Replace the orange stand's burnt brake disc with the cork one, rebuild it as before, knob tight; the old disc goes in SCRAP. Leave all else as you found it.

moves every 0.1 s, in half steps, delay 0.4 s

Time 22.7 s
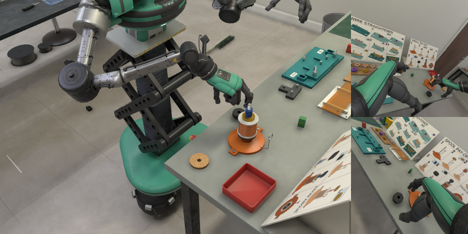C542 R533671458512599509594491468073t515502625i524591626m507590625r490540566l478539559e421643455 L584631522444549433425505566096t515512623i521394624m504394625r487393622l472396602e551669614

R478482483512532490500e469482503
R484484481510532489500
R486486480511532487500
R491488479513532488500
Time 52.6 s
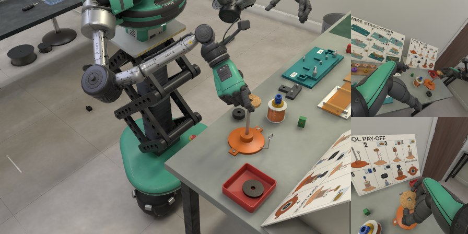C542 R544653434553585500501500400033t515514611i516579611m506545562r490543556l478542551e439646455 L584631522444549433425505566096t515512623i521394624m504394625r487393622l472396602e551669614

R497516501
R497516501
hold
R500502500
Rt502509499
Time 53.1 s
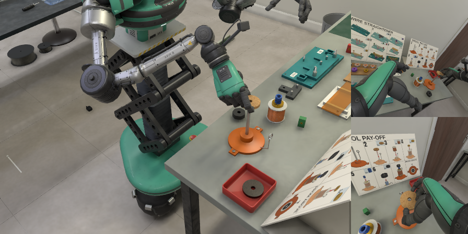C542 R544654434553585500500500400033t515514611i516579611m506545562r490543556l478542551e438646455 L584631522444549433425505566096t515512623i521394624m504394625r487393622l472396602e551669614

hold
R500502500
R500518500
R499538502
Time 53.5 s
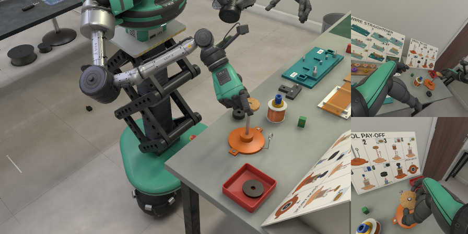C542 R543656434553585500501500400033t515514611i516579611m506545562r490543556l478542551e437647455 L584631522444549433425505566096t515512623i521394624m504394625r487393622l472396602e551669614

R500548500
R500552500
R499552502
R499552502
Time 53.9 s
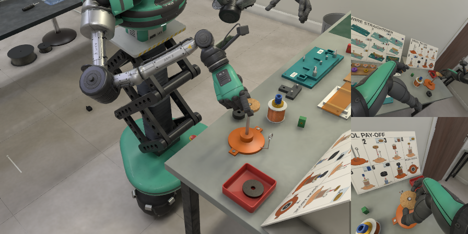C542 R543658434553585500501500400033t517514611i515579611m506545562r490543556l478542551e437647456 L584631522444549433425505566096t515512623i521394624m504394625r487393622l472396602e551669614

R499552502e491510507
R500550500500502500500e493508506
R500542500
R500532500
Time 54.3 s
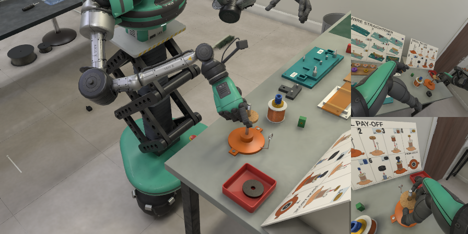C542 R543668434553585500501500400033t517514611i515579611m506545562r490543556l478542551e435651458 L584631522444549433425505566096t515512623i521394624m504394625r487393622l472396602e551669614

R499524502
R499520502
R500512500
hold
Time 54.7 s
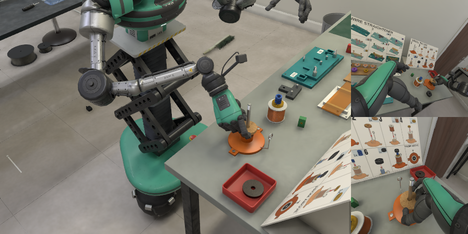C542 R543679434553585500500500400033t517514611i515579611m506545562r490543556l478542551e433653460 L584631522444549433425505566096t515512623i521394624m504394625r487393622l472396602e551669614

hold
Rt500507499i501494499
Rt500502500i500498500
Rt500499501i500500501
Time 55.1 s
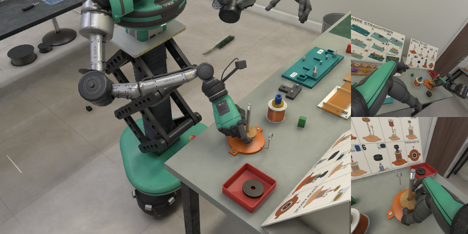C542 R543684434553585500500500400033t517514611i515579611m506545562r490543556l478542551e433654461 L584631522444549433425505566096t515512623i521394624m504394625r487393622l472396602e551669614

Rt500499502i500501503
Rt500498504i500501504
Rt499499504i500502504
Rt500495507i500504507m500499502r500499501l500499501
Rt499497504i500504505m500499506r500499502l500500503
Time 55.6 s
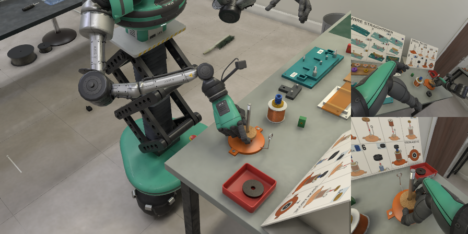C542 R543684434553585500500500400035t517513611i515580611m506545562r490543556l478542551e433654461 L584631522444549433425505566096t515512623i521394624m504394625r487393622l472396602e551669614

Ri500503503m500498507r500498506l501498505
Rm500499507r500499504l501499503
R497496501t499498502i500502503m500500506r501497504l501497504
R489482500t499495505i500502505r500499505l501499503
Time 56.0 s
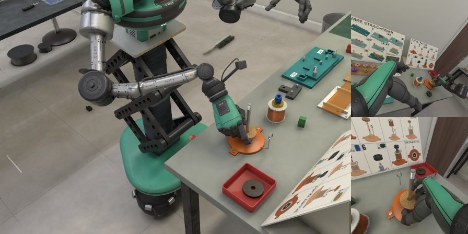C542 R543684434553585500500500400039t516510617i515584617m506545563r490543556l478541551e433654461 L584631522444549433425505566096t515512623i521394624m504394625r487393622l472396602e551669614

R479466499t499496504i500503504
R474454501t501497503i500502502m500500501
R478446502t502498501l500500501
R498436506t503493501i500507501r500500501l500500501e507480486
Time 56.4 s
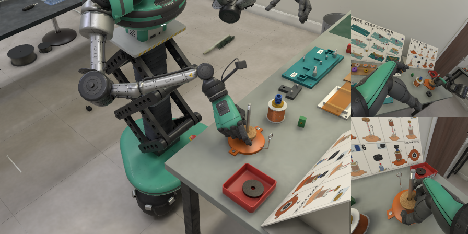C542 R543683434553585500500500400042t516508619i515587621m506543571r490541561l478539556e433654461 L584631522444549433425505566096t515512623i521394624m504394625r487393622l472396602e551669614

R520428509501500498500t500489500i500510500e531482486
R539422516501500496500t498491500e552486492
R548416520500502494500e566486495
R552414521500502494500
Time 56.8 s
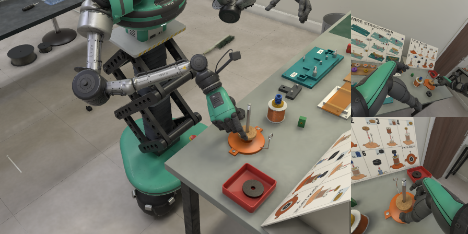C542 R539675435553585500500500400049t516503624i515591625m506543574r490540565l479539559e429652459 L584631522444549433425505566096t515512623i521394624m504394625r487393622l472396602e551669614

R552424528500500494500
R549464541500502494500
R542510554499502491500
R529552555499502491500
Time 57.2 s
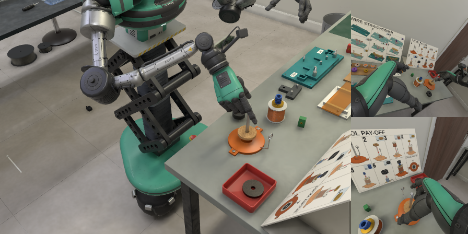C542 R546658437556583499499500400064t515493624i515600625m506543574r490540566l479539559e439648456 L584631522444549433425505566096t515512623i521394624m504394625r487393622l472396602e551669614

R515578552500502494500e494536521
R506588547500502494500e486534520
R504582542500500494500
R504564536
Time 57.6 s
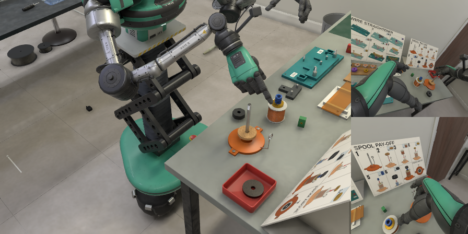C542 R556650445560580499498500400064t515493624i515600625m506543574r490540566l479539559e451648458 L584631522444549433425505566096t515512623i521394624m504394625r487393622l472396602e551669614

R501546526501500498500
R501524513
hold
hold
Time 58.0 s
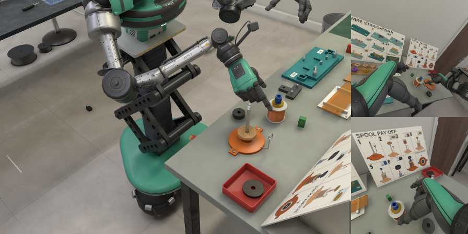C542 R559667455564577498497500400064t515493624i515600625m506543574r490540566l479539559e450655463 L584631522444549433425505566096t515512623i521394624m504394625r487393622l472396602e551669614

hold
Ri501501500m500500501
Rt500499500i503502500m499501512
Rt500497499i506503499m498510532
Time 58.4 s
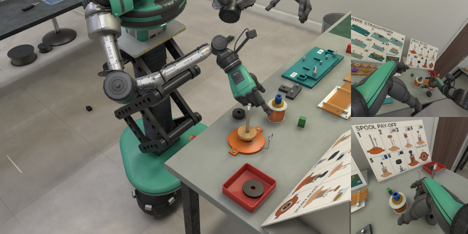C542 R560673459564577498497500400064t515493624i515600625m506543574r490540566l479539559e449658466 L584631522444549433425505566096t515512623i521394624m504394625r487393622l472396602e551669614

Rt500496499i507504499m499538546
Rt500496499i506503499m501559538
Rm502545519
Rm502526502
Rm500512499
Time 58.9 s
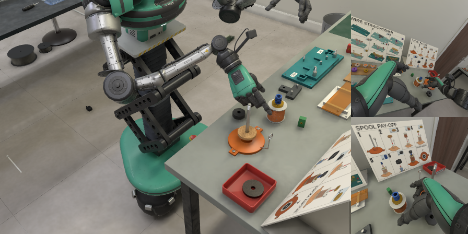C542 R560673459564577498497500400068t515491624i519602625m505547597r490540566l479539559e449658466 L584631522444549433425505566096t515512623i521394624m504394625r487393622l472396602e551669614

hold
hold
Rm500501500
Rt500504501i500502499m500499500
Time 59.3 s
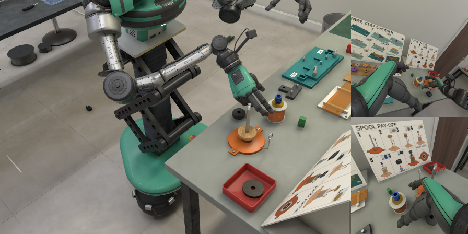C542 R560673459564577498497500400096t515488623i524601626m506600625r490540566l479539559e449658466 L584631522444549433425505566096t515512623i521394624m504394625r487393622l472396602e551669614

R506508500t500510501i500497499m500493500
R517520500t500515501i500492499m500488500
R525528501t500513500i500492499m500488500
R525528501t500505500i500491500m500488500
R522524499t500504500m500495500
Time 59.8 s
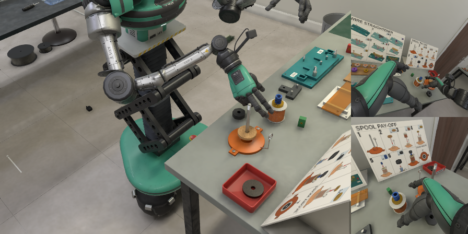C542 R560673459564577498497500400096t515490624i523600626m506606625r490540566l479539559e449658466 L584631522444549433425505566096t515512623i521394624m504394625r487393622l472396602e551669614

R517522500m500495500
R517520500t500508500i500499500m501500500e513498505
R517518500t500501500m500498500e512498502
R511512500m500499500
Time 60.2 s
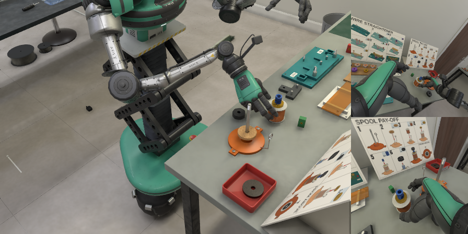C542 R565679459564577498497500400072t515503624i523590625m506591625r490540566l479539559e452659468 L584631522444549433425505566096t515512623i521394624m504394625r487393622l472396602e551669614

hold
hold
Rt500504500i500498500m500497500
Rt500509500i500492500m500491500
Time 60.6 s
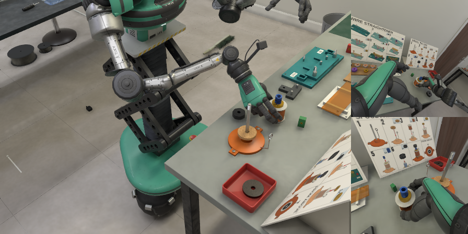C542 R568683458564577498497500400065t515509624i523588626m506589625r490540566l479539559e455659469 L584631522444549433425505566096t515512623i521394624m504394625r487393622l472396602e551669614

Rt500512500i500489500m500488500
Rt500511500i500489500m500488500
Rt500499500i500501500m501500500
Rt501509499i500499499m500498499r500500499l500500499
Rt502522495i499492498m500492497r500500497l501500498
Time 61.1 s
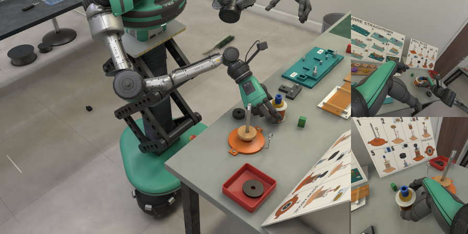C542 R569684459564577498497500400056t515512624i523583626m506582625r490540566l479539559e455660469 L584631522444549433425505566096t515512623i521394624m504394625r487393622l472396602e551669614

Rt503533491i499485497m499485495l501500497
Rr500500497
Rt503533491i499482497m499482495r500500497l501501497
hold
Rr500500497l500500498
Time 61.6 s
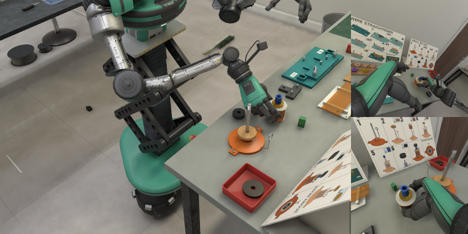C542 R569684459564577498497500400045t515518624i523578625m506577625r490540564l479539558e455660469 L584631522444549433425505566096t515512623i521394624m504394625r487393622l472396602e551669614

Rt503534490r500501497l500500498
R500496500
R500488500
R500476500r500501498l500501498
R500460500
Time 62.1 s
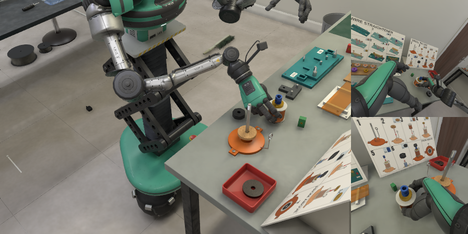C542 R568684459564577498497500400043t515518624i524577625m505576624r490540560l479539554e455660469 L584631522444549433425505566096t515512623i521394624m504394625r487393622l472396602e551669614

R495448496t505532491i498484497m501484496
R480432484m501485496r500501499l500501499
R468422471e481474470
R460418464500498500500t505530492i499485497r499501499e475468465
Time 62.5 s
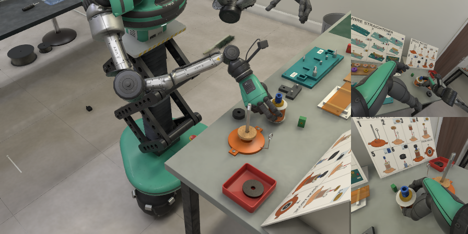C542 R569681458564577498497500400043t513518624i524577625m505576625r490541558l479540552e456659469 L585631522444549433425504566096t515512623i521394624m504394625r487393622l472396602e551670614

R459416461t506530492r499501499e474468467
R458414459499498502500t506529492i498486497m500485496e475470469
R458414459e477468470
R456416458499498502500e474468471
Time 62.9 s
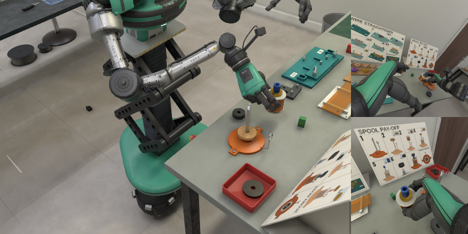C542 R564667454564577498497500400044t513518624i523577625m506576625r490542556l478541551e454656465 L585631522444549433425505566096t515512623i521394624m504394625r487393622l472396602e551669614

R452424457e469470474
R447450453500498500500e454478479
R446480450500498500500e444486484
R457504461e448494491
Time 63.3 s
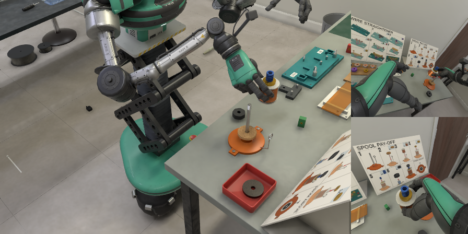C542 R555650446563577499498500400044t515518624i523577625m506576625r490543556l478541551e449649459 L585631522444549433425505566096t515512623i521394624m504394625r487393622l472396602e551669614

R472516473
R485510488
R494500498499500502500
hold
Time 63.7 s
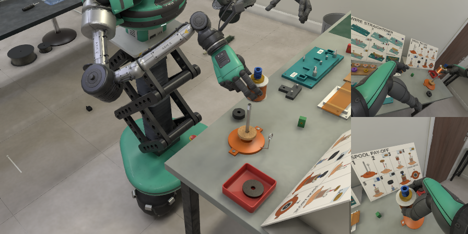C542 R544642436563578500500500400044t515518624i523577625m506576625r490543556l478541551e439645454 L584631522444549433425505566096t515512623i521394624m504394625r487393622l472396602e551669614

R499496502
hold
hold
hold
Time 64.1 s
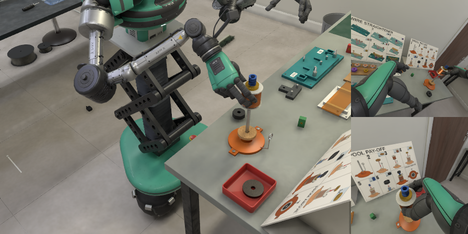C542 R542645434562578500500500400044t515518624i523577625m506576625r490543556l478541551e434645454 L585631522444549433425505566096t515512623i521394624m504394625r487393622l472396602e551669614

hold
R496502505
R495508509
R495512507
R497510503
R497506501
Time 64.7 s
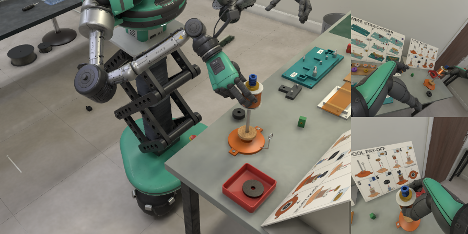C542 R542645434562578500500500400044t515518624i523577625m506576625r490543556l478541551e434645454 L585631522444549433425505566096t515512623i521394624m504394625r487393622l472396602e551669614

hold
hold
hold
hold
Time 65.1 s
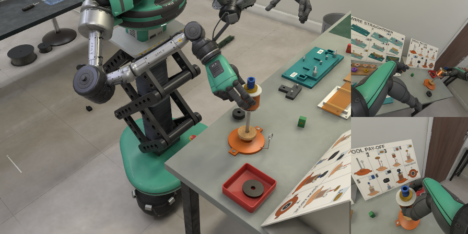C542 R541648435562578500500500400044t515518624i523577625m506576625r490543556l478541551e433646455 L584631522444549433425505566096t515512623i521394624m504394625r487393622l472396602e551669614

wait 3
R499508504
R497524503
R497536503
R497538501
R499532504
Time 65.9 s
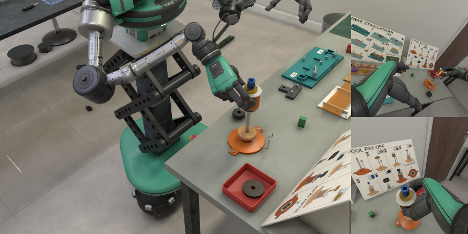C542 R541648435562578500500500400044t515518624i523577625m506576625r490543556l478541551e433646455 L585631522444549433425505566096t515512623i521394624m504394625r487393622l472396602e551669614

R499524504
R499516504
R497512503
R497510503
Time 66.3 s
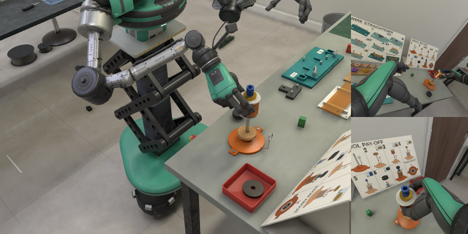C542 R541655434562578500500500400044t515518624i523577625m506576625r490543556l478541551e431648457 L585631522444549433425504566096t515512623i521394624m504394625r487393622l472396602e551669614

R499510504
R499510504
R497512503e492498499
R497520503
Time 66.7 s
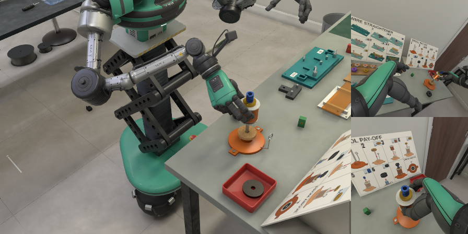C542 R541660435562578500500500400044t515518624i523577625m506576625r490543556l478541551e430650458 L585631522444549433425505566096t515512623i521394624m504394625r487393622l472396602e551669614

R499526504
R499530504t502529492i499484497
R499528504
R499522504
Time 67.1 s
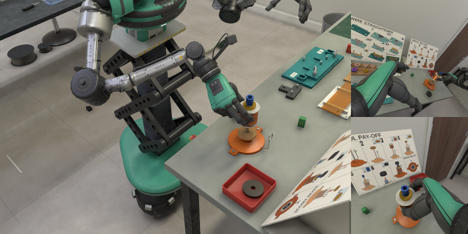C542 R541663435562578500500500400044t516518624i523577625m506576625r490543556l478541551e429650458 L585631522444549433425505566096t515512623i521394624m504394625r487393622l472396602e551669614

R499518504t502522495i499488498m500489497
R499514504t501507499i499496499m500496499
R499508504t500499500i500501500m500501500
R499502504t500499500i500501500m500501500
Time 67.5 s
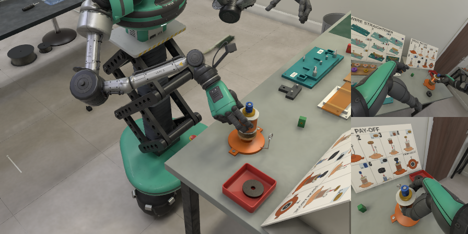C542 R541670435562578500500500400044t515518624i524577625m506576625r490543556l478541551e428652459 L585631522444549433425504566096t515512623i521394624m504394625r487393622l472396602e551669614

Rt501498500i500501500m500501500
R497500501t501498500i500502500m500501500
Rt500493500i500505500m500504500r500499501l500499501
Rt500492500i500508500m500508500r501497503
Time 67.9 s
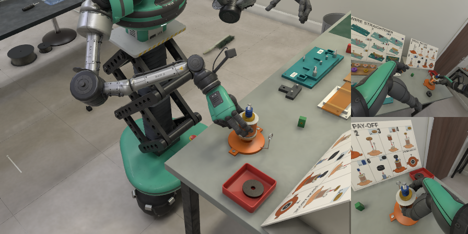C542 R541673435562578500500500400046t515517624i524579625m506578625r490543556l478541551e427653460 L584631522444549433425505566096t515512623i521394624m504394625r487393622l472396602e551669614

R500500500t500494500i500505500m500506500r500498506l500499504
Ri500501500m500502500
Ri500497500r500500503l501499506
R501500498r500500502
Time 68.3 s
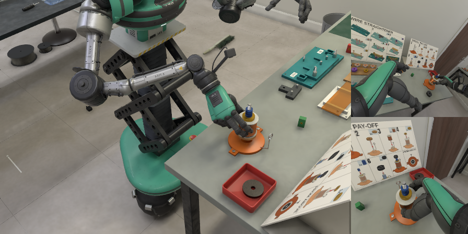C542 R541673435562578500500500400055t515513624i524583625m506581626r490542556l478541551e427653460 L584631522444549433425505566096t515512623i521394624m504394625r487393622l472396602e551669614

Rt500501500m500499500r500500502l501499504
Rr500500502
R500500500r500500502
Rr500500502
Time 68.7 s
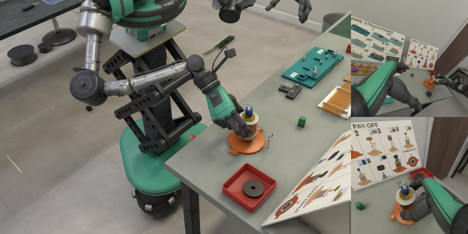C542 R541673435562578500500500400062t515508624i524585625m506585626r490540562l478540556e427653460 L584631522444549433425505566096t515512623i521394624m504394625r487393622l472396602e551669614

Rr500500502
R491490501
R477472500
R465460502500496500500
R459454506497490501500e457464484
R458462514493482506500
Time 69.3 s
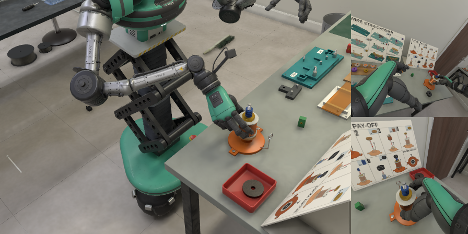C542 R541673435562578500500500400060t515509624i524584625m506585626r490540565l479539559e427653460 L584631522444549433425505566096t515512623i521394624m504394625r487393622l472396602e551669614

R464472523490474509500
R472484530490468511500
R474490529489466513500
R476492530489466513500
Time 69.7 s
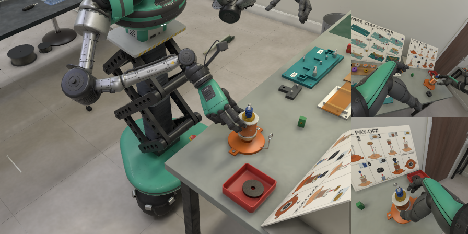C542 R535666435562578501503499400060t515509624i524584625m506585626r490540566l479539559e420649458 L584631522444549433425505566096t515512623i521394624m504394625r487393622l472396602e551669614

R477494528489466513500
R481496527488466510500
R488496527488466510500
R493500525489466513500
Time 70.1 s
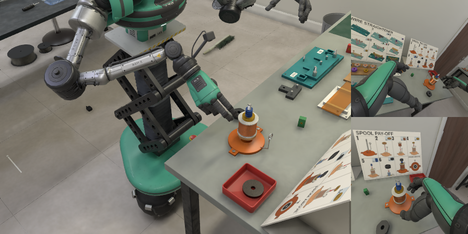C542 R528662441554584507525492403060t515509624i524584625m506585626r490540566l479539559e411641457 L584631522444549433425505566096t515512623i521394624m504394625r487393622l472396602e551669614

R498502523489466513500
R504506523490466511500
R509510521488468510500
R514512520488468510500
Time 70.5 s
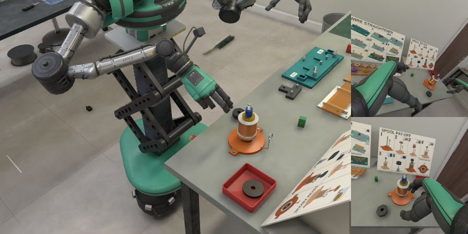C542 R524662448544589512549487414060t515509624i524584625m506585626r490540566l479539559e405635456 L584631522444549433425505566096t515512623i521394624m504394625r487393622l472396602e551669614

R516514519488466510500
R522516517489466513500
R526518516489466513500
R531518516488466510500
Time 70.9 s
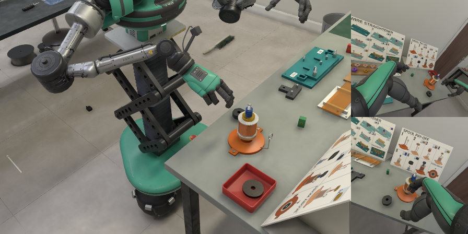C542 R524663452532594514570486430060t515509624i524584625m506585626r490540566l479539559e406634456 L584631522444549433425505566096t515512623i521394624m504394625r487393622l472396602e551669614

R531522516488468510500
R533522514487468512500
R533522514487466512500
R533522514488466510500e549504495
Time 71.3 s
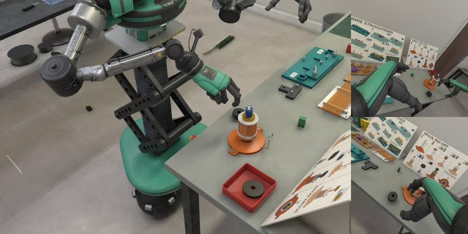C542 R527666456522597513584488448060t515509624i524584625m506585626r490540566l479539559e413637454 L584631522444549433425505566096t515512623i521394624m504394625r487393622l472396602e551669614

R531522514488468510500
R527518512490474509500
R520512509493480506500
R512508507494488504500
